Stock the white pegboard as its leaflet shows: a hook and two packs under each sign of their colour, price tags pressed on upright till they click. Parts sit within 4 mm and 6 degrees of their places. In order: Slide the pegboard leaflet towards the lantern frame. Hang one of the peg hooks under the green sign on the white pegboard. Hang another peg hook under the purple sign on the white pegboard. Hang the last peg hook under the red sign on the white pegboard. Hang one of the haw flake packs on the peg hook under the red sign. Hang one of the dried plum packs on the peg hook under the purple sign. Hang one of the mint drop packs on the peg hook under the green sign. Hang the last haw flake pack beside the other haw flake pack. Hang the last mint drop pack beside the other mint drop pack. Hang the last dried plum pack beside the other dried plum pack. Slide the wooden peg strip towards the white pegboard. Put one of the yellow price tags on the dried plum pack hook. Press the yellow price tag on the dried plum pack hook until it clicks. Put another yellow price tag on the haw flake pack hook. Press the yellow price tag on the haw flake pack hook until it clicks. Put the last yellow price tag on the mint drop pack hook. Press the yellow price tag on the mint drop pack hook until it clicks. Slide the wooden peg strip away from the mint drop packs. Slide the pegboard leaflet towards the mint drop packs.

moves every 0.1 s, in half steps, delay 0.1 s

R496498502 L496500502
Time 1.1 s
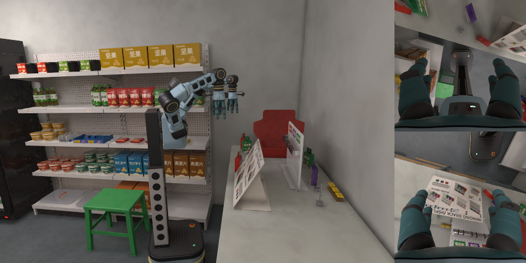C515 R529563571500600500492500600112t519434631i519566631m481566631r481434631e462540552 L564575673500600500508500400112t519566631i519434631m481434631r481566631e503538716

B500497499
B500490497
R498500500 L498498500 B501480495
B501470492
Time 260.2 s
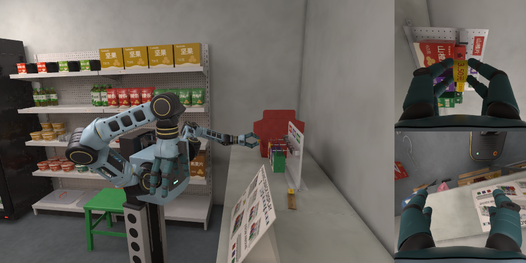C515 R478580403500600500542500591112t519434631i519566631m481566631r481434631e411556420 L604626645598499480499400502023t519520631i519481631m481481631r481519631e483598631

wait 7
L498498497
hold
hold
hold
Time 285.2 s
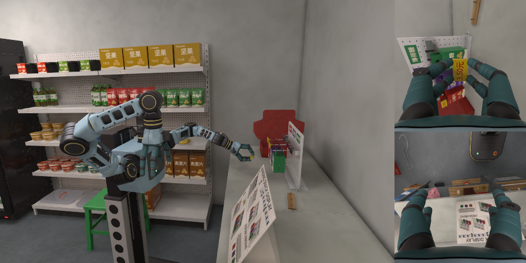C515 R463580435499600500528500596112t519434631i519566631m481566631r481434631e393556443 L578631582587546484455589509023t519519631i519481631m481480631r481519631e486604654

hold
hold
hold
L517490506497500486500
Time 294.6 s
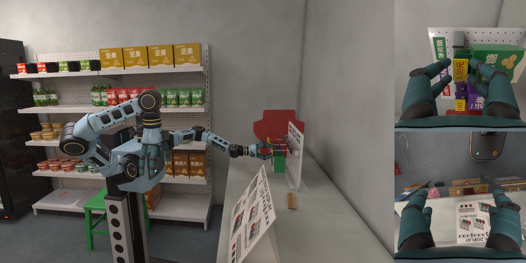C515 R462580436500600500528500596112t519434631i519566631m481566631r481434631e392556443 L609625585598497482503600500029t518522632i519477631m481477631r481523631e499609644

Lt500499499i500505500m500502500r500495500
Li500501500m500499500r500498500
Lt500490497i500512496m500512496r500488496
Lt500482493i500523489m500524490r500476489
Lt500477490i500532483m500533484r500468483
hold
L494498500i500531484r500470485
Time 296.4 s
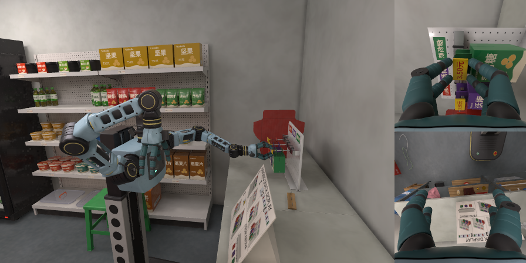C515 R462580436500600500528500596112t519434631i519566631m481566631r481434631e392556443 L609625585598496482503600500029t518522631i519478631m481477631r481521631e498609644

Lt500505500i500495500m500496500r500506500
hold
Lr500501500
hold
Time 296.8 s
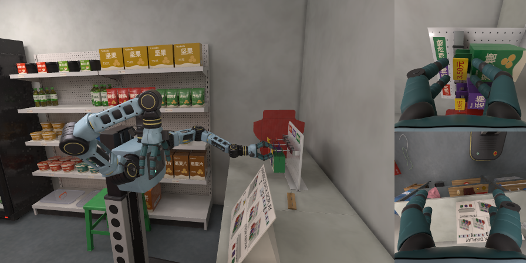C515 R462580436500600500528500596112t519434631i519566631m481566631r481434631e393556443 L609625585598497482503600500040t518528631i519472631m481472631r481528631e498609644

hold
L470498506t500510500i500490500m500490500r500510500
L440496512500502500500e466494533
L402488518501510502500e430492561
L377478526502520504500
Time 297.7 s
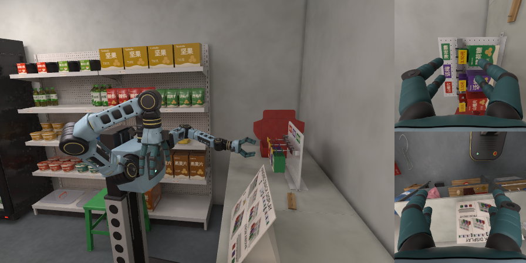C515 R462580436500600500528500596112t519434631i519566631m481566631r481434631e393556443 L581622593592505460496600503060t518538631i519462631m481462631r481538631e475608660

L428486540516546513500
L434484540519546516500
L426488547529552523500
L418492557539558532500
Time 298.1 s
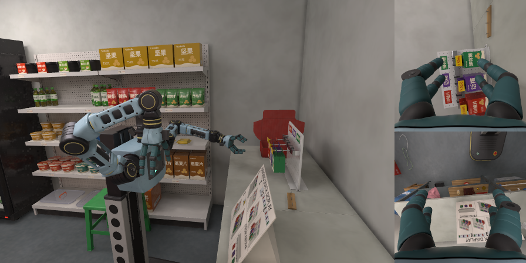C515 R462580436500600500528500596112t519434631i519566631m481566631r481434631e393556443 L568620601577517439490598515060t518538631i519462631m481462631r481538631e457601664

L413496563546560538500
L417500566550556542500
L422502568550552544500
L427504569554550547500
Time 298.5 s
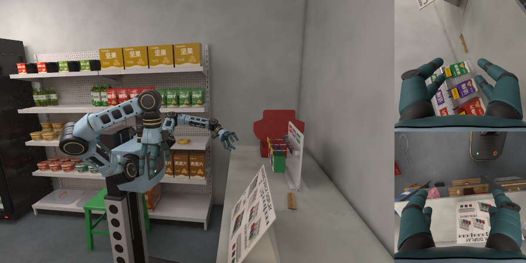C515 R462580436500600500528500596112t519434631i519566631m481566631r481434631e393556443 L554620611548548427480587544060t518538631i519462631m481462631r481538631e452586662

L428506568554548547500
L432508567555546549500
L435510568555544549500
L437512567555542549500
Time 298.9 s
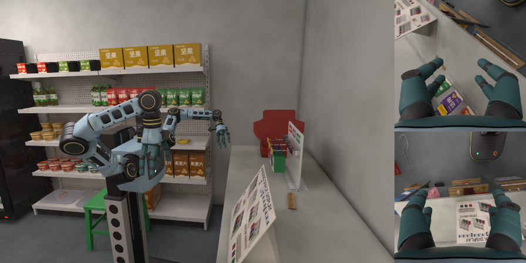C515 R462580436500600500528500596112t519434631i519566631m481566631r481434631e393556443 L542622623512577438477563574060t518538631i519462631m481462631r481538631e457579658

L437516567555542549500
L439516564552542548500
L446516559548540543500
L454514551540536535500
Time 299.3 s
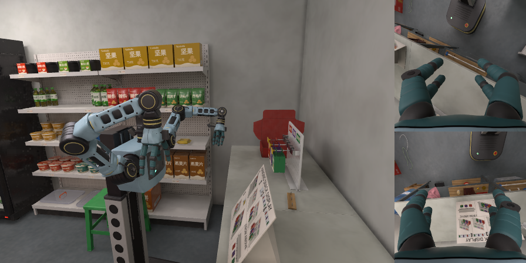C515 R462580436500600500528500596112t519434631i519566631m481566631r481434631e393556443 L531626635477591466485531594060t518538631i519462631m481462631r481538631e466573654

L463512541531530528500
L470510532524524522500
L479506522515516516500
L486504512510510509500
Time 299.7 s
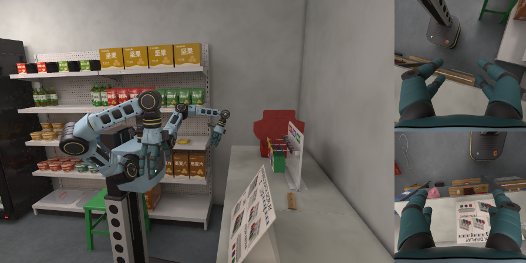C515 R462580436500600500528500596112t519434631i519566631m481566631r481434631e393556443 L526628641460591486496514599060t518538631i519462631m481462631r481538631e471570650

hold
L496500502
hold
hold
B501500498
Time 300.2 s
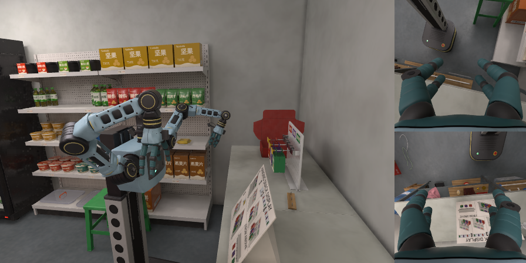C515 R462580436500600500528500596112t519434631i519566631m481566631r481434631e393556443 L524628643456589492500509600060t518538631i519462631m481462631r481538631e472569649

B503502490
B506505476
B509507462
B513509449
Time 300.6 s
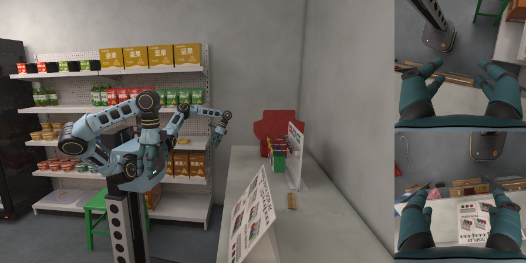C515 R460580435500600500531500595112t519434631i519566631m481566631r481434631e391556444 L528628640456589493503509600060t518538631i519462631m481462631r481538631e477569647

B516511439
B518512430
B519513424
B520513422
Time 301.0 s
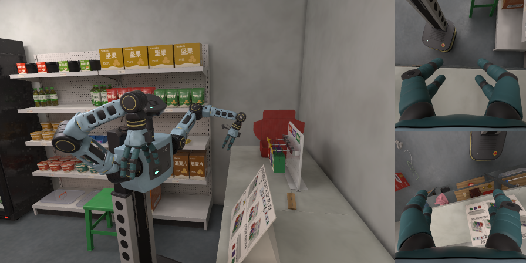C515 R448580431500600500547500588112t519434631i519566631m481566631r481434631e382556452 L550628622455589500520509598060t518538631i519462631m481462631r481538631e500569638

B520513422
B519513426
B517512432
B515510441
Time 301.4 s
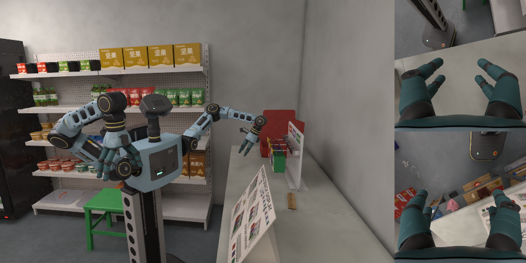C515 R432580429500600500565500576112t519434631i519566631m481566631r481434631e371556464 L573628593456589511541509591060t518538631i519462631m481462631r481538631e528569619

B512508452
B509507465
L496498502 B505504479
B502502490
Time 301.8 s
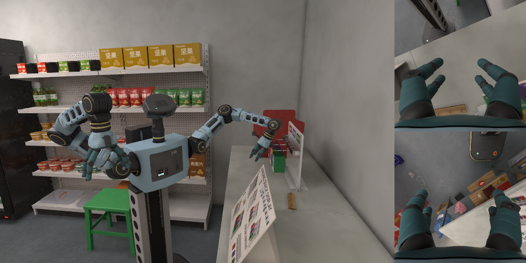C515 R421580430500600500575500566112t519434631i519566631m481566631r481434631e366556473 L585628571458589517554509584060t518538631i519462631m481462631r481538631e544569604

B501503489
B502507477
B504511461
B506515449
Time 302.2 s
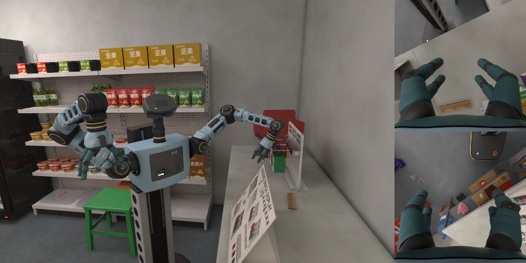C515 R417580431500600500578500562112t519434631i519566631m481566631r481434631e365556477 L587628566459590518557509581060t518538631i519462631m481462631r481538631e548569600

B508518438
B509520430
B509522424
B509522422
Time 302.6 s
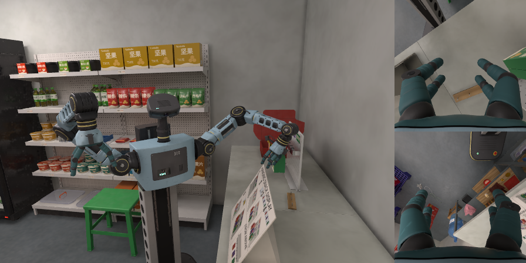C515 R406580439500600500588500548112t519434631i519566631m481566631r481434631e361556493 L596628542463589525570509571060t518538631i519462631m481462631r481538631e563569583

B509522423
B509521427
B508519433
B507516442
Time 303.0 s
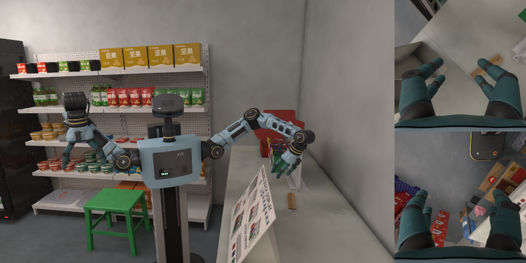C515 R392580452500600500596500528112t519434631i519566631m481566631r481434631e361556514 L601628511469589533584509554060t518538631i519462631m481462631r481538631e577569558

B505513454
B504510467
B502505482
hold
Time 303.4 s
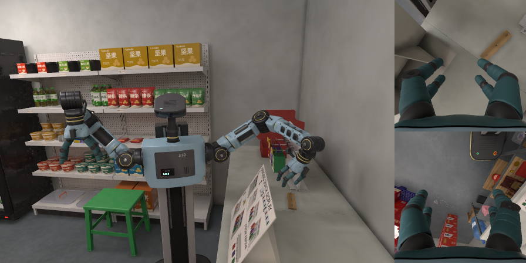C515 R386580461500600500599500514112t519434631i519566631m481566631r481434631e363556527 L600628491474589537591509541060t518538631i519462631m481462631r481538631e583569540

hold
hold
hold
hold
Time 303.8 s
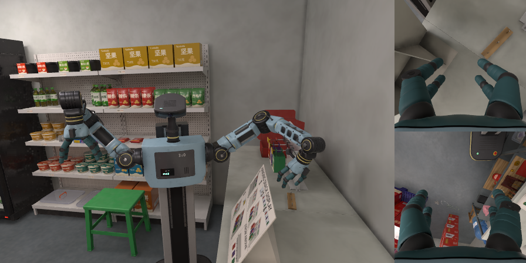C515 R385580462500600500599500513112t519434631i519566631m481566631r481434631e363556528 L599628490475589537591509540060t518538631i519462631m481462631r481538631e584569539

L505518520504510500500
L511538540508522500500
L522556563514540500500e498496504
L534562577520556501500e494490500
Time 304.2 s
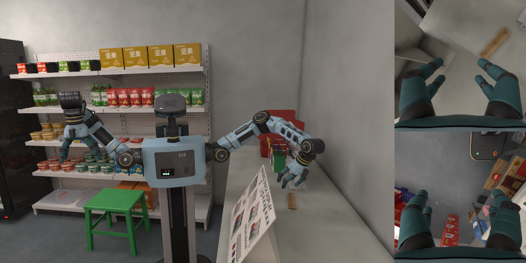C515 R385580462500600500599500513112t519434631i519566631m481566631r481434631e363556528 L600631492476589540593509536060t518538631i519462631m481462631r481538631e584570540

L543564585526568497500
L547562590528574495500
L549558588528574491500
L547552584526572489500
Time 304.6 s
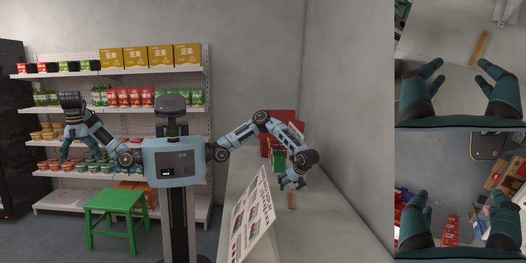C515 R385580462500600500599500513112t519434631i519566631m481566631r481434631e363556528 L606640504491584554600506508060t518538631i519462631m481462631r481538631e583569541

L540544573522564489500e491492520
L532536561516552489500e493492520
L525528545510538490500
L517520533506526492500
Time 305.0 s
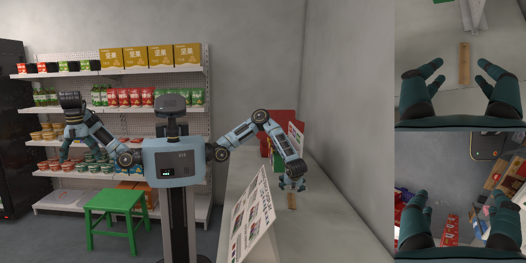C515 R385580462500600500599500513112t519434631i519566631m481566631r481434631e363556528 L616650519522574564594502466060t518538631i519462631m481462631r481538631e582568544

L509512518504516496500
hold
L500500504
hold
